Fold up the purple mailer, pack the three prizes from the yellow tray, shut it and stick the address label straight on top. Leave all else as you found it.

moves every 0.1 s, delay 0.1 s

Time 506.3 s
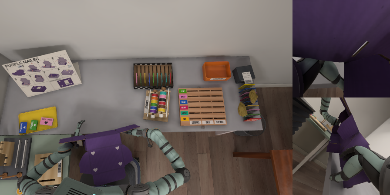C574 R471835284454588506413453512057t512504604i518574605m503574605e553802221 L396838287571566525530504405080t512531589i518389590m503389591e316814205

R480468519499490495500
R483475516500492497500
R491487508500496499500m501500500
hold
hold
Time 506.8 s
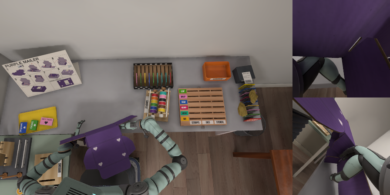C574 R465826290458591500409458503057t512504604i518574605m504574605e549797235 L396838287571566525530504405080t512531589i518389590m503389591e316814204

hold
Rm499500500
R500500499
hold
hold
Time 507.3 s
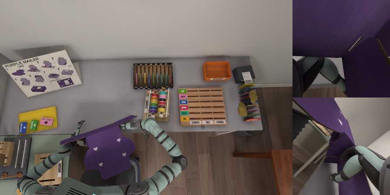C574 R465826290458591500409458503057t512504604i518574605m503574605e549798235 L396838287571566525530504405080t512531589i518389590m503389591e316813204

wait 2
B501500500
B503500500
R500499499 B505500500
B506500500
B507500500
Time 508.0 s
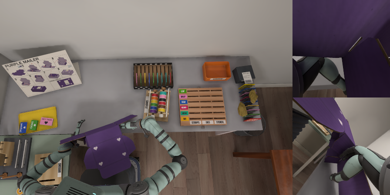C574 R465826292458591500409458503057t512504604i518574605m503574605e549798237 L396838289571566525530504405080t512531589i518389590m503389591e316813206

B508500500
B509500500
B509500500
B510500500
B510500500
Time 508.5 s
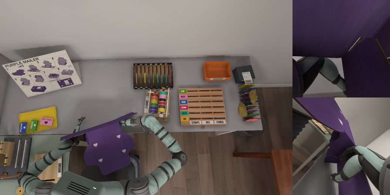C574 R465826297458591500409458503057t512504604i518574605m503574605e549798241 L396838294571566525530504405080t512531589i518389590m503389591e316813211

B510500500
B510500500
B509500500
B508500500
B507500500
